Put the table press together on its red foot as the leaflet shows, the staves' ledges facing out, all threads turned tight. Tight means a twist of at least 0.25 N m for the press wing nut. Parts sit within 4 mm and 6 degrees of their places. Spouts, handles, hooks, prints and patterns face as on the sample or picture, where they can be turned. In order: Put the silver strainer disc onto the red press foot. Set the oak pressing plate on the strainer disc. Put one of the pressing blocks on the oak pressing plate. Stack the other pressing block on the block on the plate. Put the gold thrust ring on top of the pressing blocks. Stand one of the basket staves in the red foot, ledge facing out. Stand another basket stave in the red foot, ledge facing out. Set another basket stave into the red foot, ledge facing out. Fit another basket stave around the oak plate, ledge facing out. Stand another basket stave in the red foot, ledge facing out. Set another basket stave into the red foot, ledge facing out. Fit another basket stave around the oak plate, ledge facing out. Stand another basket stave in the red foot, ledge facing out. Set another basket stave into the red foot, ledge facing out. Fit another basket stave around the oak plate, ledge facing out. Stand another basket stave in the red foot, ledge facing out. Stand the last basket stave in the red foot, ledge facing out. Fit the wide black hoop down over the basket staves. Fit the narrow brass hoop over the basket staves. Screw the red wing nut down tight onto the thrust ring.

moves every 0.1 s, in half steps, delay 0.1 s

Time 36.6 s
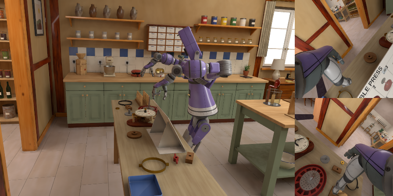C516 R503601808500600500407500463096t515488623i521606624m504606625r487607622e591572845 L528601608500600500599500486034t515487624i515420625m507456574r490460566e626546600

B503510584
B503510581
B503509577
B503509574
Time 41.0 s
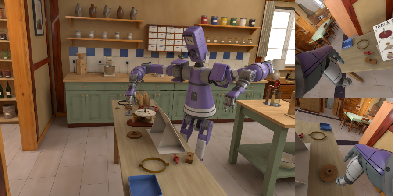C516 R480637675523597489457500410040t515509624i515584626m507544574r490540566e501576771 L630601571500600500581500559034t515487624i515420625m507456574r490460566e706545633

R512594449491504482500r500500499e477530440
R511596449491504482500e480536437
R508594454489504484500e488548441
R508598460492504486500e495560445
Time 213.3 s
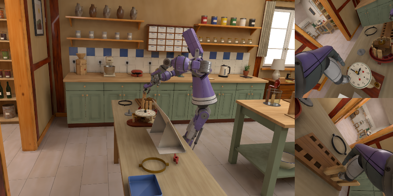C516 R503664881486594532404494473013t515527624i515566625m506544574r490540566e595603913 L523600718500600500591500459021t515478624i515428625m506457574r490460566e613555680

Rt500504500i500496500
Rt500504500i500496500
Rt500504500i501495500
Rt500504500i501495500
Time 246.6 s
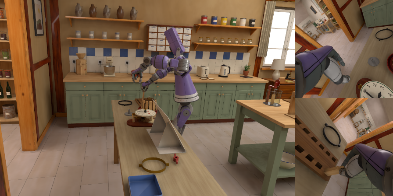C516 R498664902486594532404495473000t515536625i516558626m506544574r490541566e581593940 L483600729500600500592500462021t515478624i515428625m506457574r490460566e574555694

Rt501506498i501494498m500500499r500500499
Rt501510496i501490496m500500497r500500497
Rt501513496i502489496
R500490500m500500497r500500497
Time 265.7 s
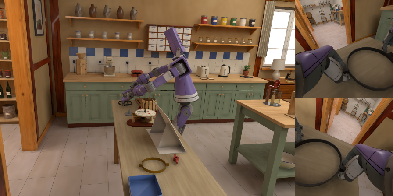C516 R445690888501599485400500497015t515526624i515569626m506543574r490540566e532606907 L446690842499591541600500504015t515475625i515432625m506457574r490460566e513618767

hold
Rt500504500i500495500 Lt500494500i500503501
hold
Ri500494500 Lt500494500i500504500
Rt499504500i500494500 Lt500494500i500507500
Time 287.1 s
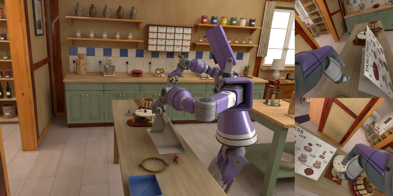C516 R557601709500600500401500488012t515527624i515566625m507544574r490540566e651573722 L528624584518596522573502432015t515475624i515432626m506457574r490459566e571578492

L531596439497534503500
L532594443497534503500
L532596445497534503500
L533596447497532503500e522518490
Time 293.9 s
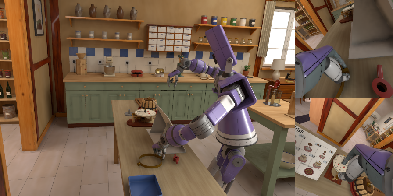C516 R557601709500600500401500488015t515525624i515568625m507544574r490540566e651572722 L532690577516598513562500421014t516474624i517435626m506456567r489458559e571602499

L501496502m500500503r501501505
L500482500m500500502
L499466498i499500500m500500502r500501503
L499452488r500501502e505470480
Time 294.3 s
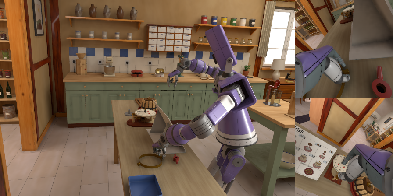C516 R557601709500600500401500488015t515525624i515568625m507544574r490540566e651572722 L532688577516598513562500421016t515475624i516432626m506457571r490459564e571602498

L497444476498498501500m500500502e511462472
L496434455498494501500m500499502e526456459
L496426441499490502500e540452451
L496418433497488503500
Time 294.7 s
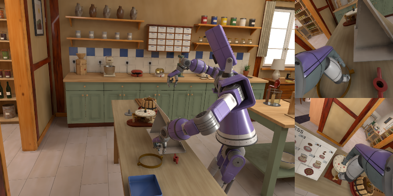C516 R557601709500600500401500488015t515525624i515568625m507544574r490540566e651572722 L531675570515598512564500423016t515475624i515432626m507457574r490460566e574594492

L496416433497486503500
L497416437497486503500
L497416437495486504500
L500416440495484504500
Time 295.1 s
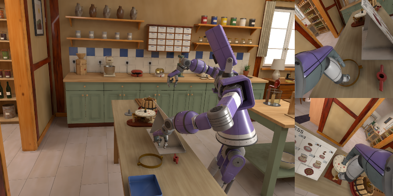C516 R557601709500600500401500488015t515525624i515568625m507544574r490540566e651572722 L530657556511599511571500430016t515475624i515432626m507456574r490460566e586584482

L501424446495484504500
L502442456495488504500
L500462471497492503500
L501480487498494501500
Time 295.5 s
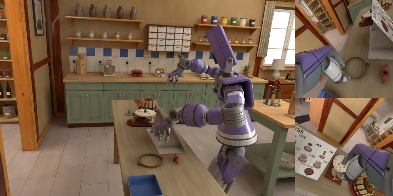C516 R557601709500600500401500488015t515525624i515568625m507544574r490540566e651572722 L530643545507599508578500437016t515475624i515432626m507456574r490460566e597578476

hold
L500500500
hold
B499499500
B493497500
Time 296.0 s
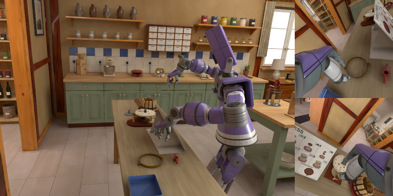C516 R557601709500600500401500488015t515525624i515568625m507544574r490540566e651572722 L530641544506599508579500439016t515475624i515432626m507456574r490460566e599577475

B480493500
B466487500
B454483500
B446480500
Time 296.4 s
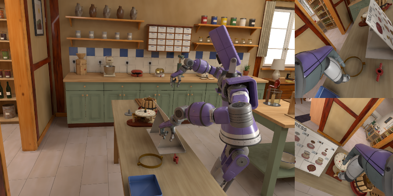C516 R566601711501600500401501488015t515525624i515568625m507544574r490540566e659572724 L540642546507599508579499439016t515475624i515432626m507456574r490460566e606577477

B444479499
B445479499
B452482500
B462485500
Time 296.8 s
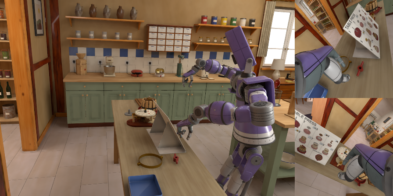C516 R592600717500600500401500489015t515525624i515568625m507544574r490540566e683572729 L565641552506599508579500439016t515475624i515432626m507456574r490460566e630577482

B475490500
B488496500
B498501501
B500505502
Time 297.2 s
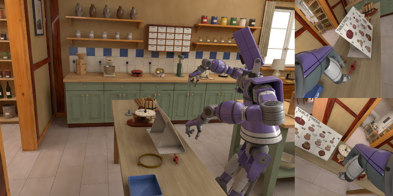C516 R602600719500600500401500488015t515525624i515568625m507544574r490540566e696572732 L575641554506600508579500439016t515475624i515432626m507456574r490460566e643577485

B499508504
B497511506
B495514508
B494518509
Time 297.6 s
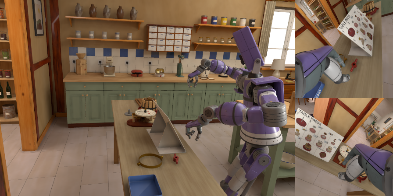C516 R600601714500600500401500487015t515525624i515568625m507544574r490540566e694572729 L575641549506599508580500440016t515475624i515432626m507456574r490460566e644577482

B493521511
B492524512
B491527514
B491529515
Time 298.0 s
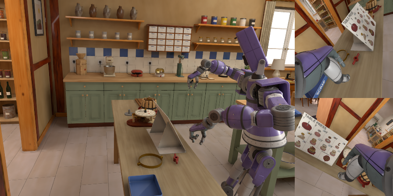C516 R598601702500600500401500484015t515525624i515568625m507544574r490540566e692572721 L579642536506599508582500443016t515475624i515432626m507456574r490460566e649577472

B491531516
B490533517
B489535518
B488537519
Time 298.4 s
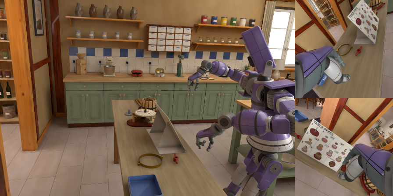C516 R596601684500600500402500479015t515525624i515568625m507544574r490540566e689572708 L584642518506599509585500447016t515475624i515432626m507456574r490460566e658577457

B488539520
B488539521
B488539521
B487540521
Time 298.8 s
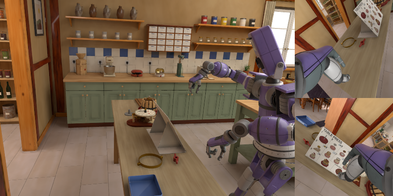C516 R594600662500600500404500473015t515525624i515568625m507544574r490540566e686572692 L593642496505599509588500452016t515475624i515432626m507456574r490460566e669577440

B487541521
B487540521
B488540521
B488539520
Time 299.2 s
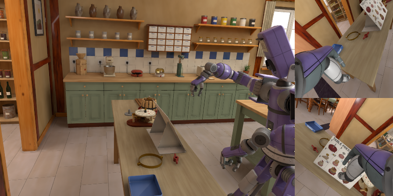C516 R594600639500600500405500467015t515525624i515568625m507544574r490540566e683572675 L603642473505599509590500457016t515475624i515432626m507456574r490460566e683577422

B488538520
B489536519
B490534518
B490533517
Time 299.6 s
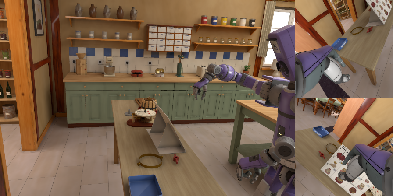C516 R595600618500600500407500462015t515525624i515568625m507544574r490540566e682572658 L613642452504599510593500463016t515475624i515432626m507456574r490460566e696577406

B490532516
B491529515
B492526514
B493523513
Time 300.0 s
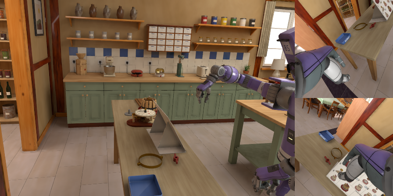C516 R597600601500600500409500458015t515525624i515568625m507544574r490540566e682572644 L623642436504599510594500467016t515475624i515432626m507456574r490460566e708577394

B494521511
B495518509
B495514507
B496511506
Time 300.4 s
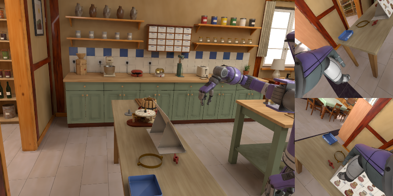C516 R598600589500600500411500455015t515525624i515568625m507544574r490540566e682572635 L629642426503599510595500470016t515475624i515432626m507456574r490460566e716577385

B498508504
B499505502
hold
B500502497
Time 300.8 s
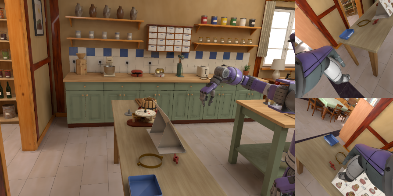C516 R599600586500600500411500454015t515525624i515568625m507544574r490540566e682572632 L631642422503599510596500471016t515475624i515432626m507456574r490460566e720577382

B500504494
B500506490
B500509487
B500512483
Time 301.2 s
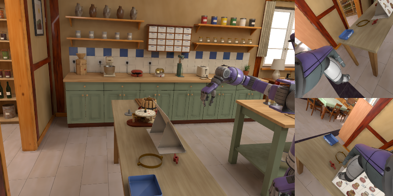C516 R601601587500600500410500456015t515525624i515568625m507544574r490540566e685572631 L630641423504599510595500469016t515475624i515432626m507456574r490460566e718577381

B500514480
B500516477
B501518474
B501520470
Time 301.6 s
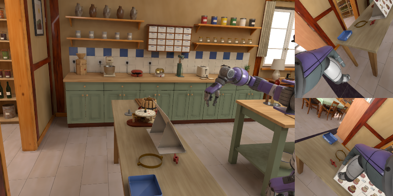C516 R607601587500600500408500462015t515525624i515568625m507544574r490540566e693572626 L626641422504599509593500463016t515475624i515432626m507456574r490460566e712577375

B501522467
B501524464
B501526462
B501528459
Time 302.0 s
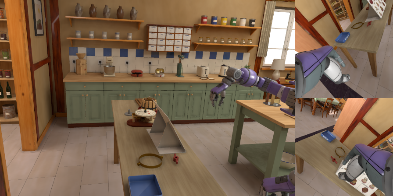C516 R617601588500600500404500471015t515525624i515568625m507544574r490540566e705572619 L619641421505599509589500454016t515475624i515432626m507456574r490460566e701577366

B501530456
B501532453
B501532452
B502534449
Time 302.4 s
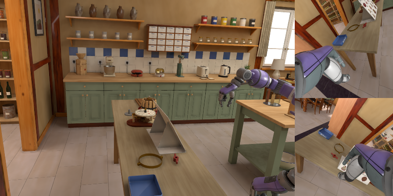C516 R630601586500600500401500484015t515525624i515568625m507544574r490540566e721572606 L611642421506599508582500443016t515475624i515432626m507456574r490460566e685577357

B502535447
B502537445
B502538444
B502540442
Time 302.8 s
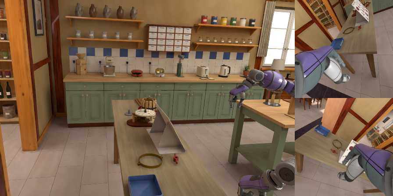C516 R645601583500600500400500499015t515525624i515568625m507544574r490540566e738572589 L601641423507599507572500431016t515475624i515432626m507456574r490460566e664577348

B502540442
B502541440
B502541439
B502540440
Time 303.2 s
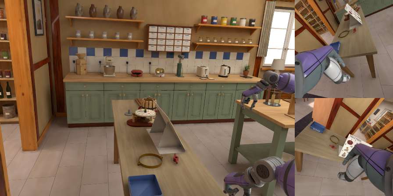C516 R661601576500600500401500517015t515525624i515568625m507544574r490540566e754572566 L589641426509599506559500419016t515475624i515432626m507456574r490460566e639577341

B502540440
B503542438
B503543437
B502542438
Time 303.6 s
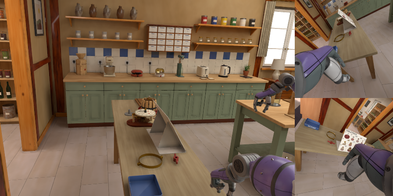C516 R676601567500600500406500534015t515525624i515568625m507544574r490540566e765572540 L579641432509599504544500410016t515475624i515432626m507456574r490460566e613577340

B502542437
B502542438
B502540441
B502540441
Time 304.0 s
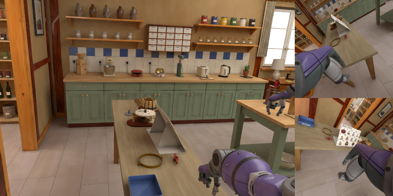C516 R690601555500600500414500550015t515525624i515568625m507544574r490540566e772572512 L570641439510599502527500404016t515475624i515432626m507456574r490460566e586577342

B503539442
B502539442
B502537445
B502537446
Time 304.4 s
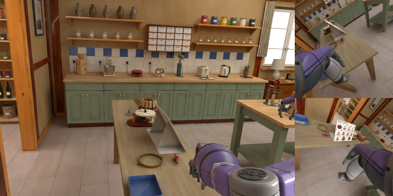C516 R699601542500600500423500564015t515525624i515568625m507544574r490540566e774572486 L562642448510599501510500401016t515475624i515432626m507456574r490460566e562577350

B502535448
B501533451
B501532452
B501530455
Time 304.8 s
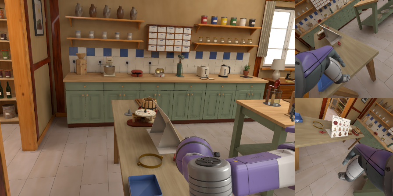C516 R707601528500600500434500575015t515525624i515568625m507544574r490540566e772572461 L557642456510599499495500400016t515475624i515432626m507456574r490460566e541577359

B501528459
B501527461
B501525463
B501523466
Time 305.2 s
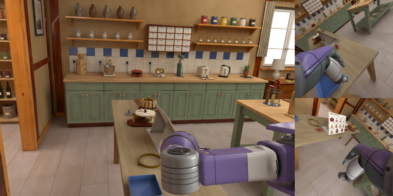C516 R711601517500600500443500582015t515525624i515568625m507544574r490540566e767572442 L553642464510599498483500401016t515475624i515432626m507456574r490460566e526577370

B501521470
B500519473
B500516476
B500514478
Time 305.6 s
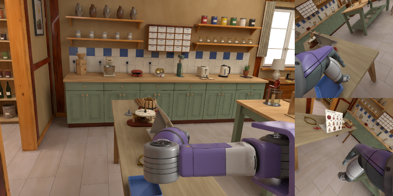C516 R713601508500600500451500587015t515525624i515568625m507544574r490540566e762572428 L551642469510599497475500403016t515475624i515432626m507456574r490460566e515577379

B500512482
B500510485
B500507489
B500505493
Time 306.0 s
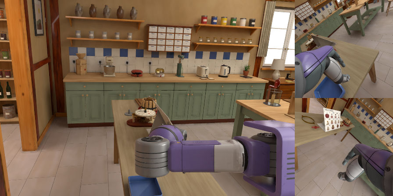C516 R714600503500600500455500589015t515525624i515568625m507544574r490540566e759572420 L550642472510599497470500405016t515475624i515432626m507456574r490460566e509577384

B500503496
hold
B500503500
B500506500
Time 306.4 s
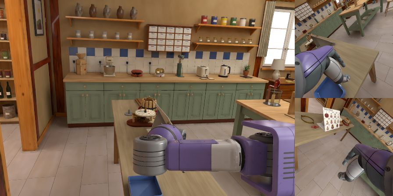C516 R714601502500600500456500590015t515525624i515568625m507544574r490540566e758572418 L550642473510599496469500405016t515475624i515432626m507456574r490460566e508577386

B500509500
B500511500
B500514500
B500517500
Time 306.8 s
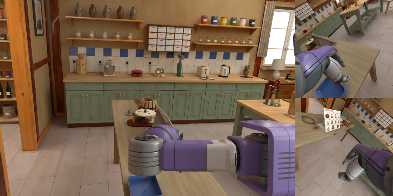C516 R710601502500600500456500590015t515525624i515568625m507544574r490540566e755572417 L546642472510599496469500405016t515475624i515432626m507456574r490460566e505577385

B500520500
B500523500
B500525500
B500527500
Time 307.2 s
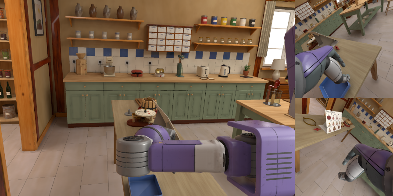C516 R702601500500600500456500590015t515525624i515568625m507544574r490540566e747572416 L538642471510599496469500405016t515475624i515432626m507456574r490460566e497577384

B500529500
B500532500
B500533500
B500535500
